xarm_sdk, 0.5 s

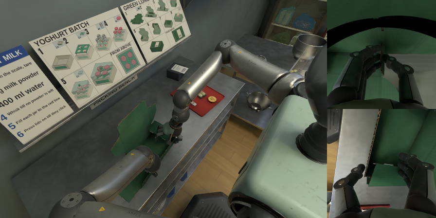R 489 -55 84, 25 12 -96, 85 45 28, 79, tips 0 -50 145, 23 47 147, 0 47 147, -23 49 147. L 552 129 41, 59 -3 -80, 4 100 -1, 0, tips 0 10 145, 23 -8 148, 0 -5 147, -23 -2 145. Base. Camera 174 314 886, 44 -49 -76, -77 -63 -4
right.set_servo_cartesian([488.5, -55.2, 83.7, 163.8, 0.4, 117.5])
right.set_gripper_position(534)
right.move_thumb(0.0, -49.5, 145.0)
right.move_index(23.0, 47.5, 146.8)
right.move_middle(0.0, 47.3, 146.8)
right.move_ring(-23.0, 49.0, 146.6)
left.set_servo_cartesian([551.6, 128.9, 41.5, -179.3, 36.5, 178.3])
left.set_gripper_position(0)
left.move_thumb(0.0, 10.3, 144.8)
left.move_index(23.0, -8.4, 147.5)
left.move_middle(0.0, -5.4, 146.8)
left.move_ring(-23.0, -2.2, 144.8)
base.move(0.0, 0.0, 0.0)

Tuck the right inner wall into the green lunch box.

right.set_servo_cartesian([486.3, -55.8, 85.6, 159.4, 0.3, 119.3])
right.set_gripper_position(444)
right.move_thumb(0.0, -44.8, 144.9)
right.move_index(23.0, 39.1, 146.6)
right.move_middle(0.0, 38.2, 146.6)
right.move_ring(-23.0, 41.0, 147.0)
left.set_servo_cartesian([551.2, 128.4, 39.3, -179.5, 36.3, 177.9])
left.move_thumb(0.0, -6.5, 136.7)
left.move_index(23.0, 4.3, 141.7)
left.move_middle(0.0, -0.4, 144.8)
left.move_ring(-23.0, 2.7, 142.3)
base.move(0.1, 0.1, 0.0)
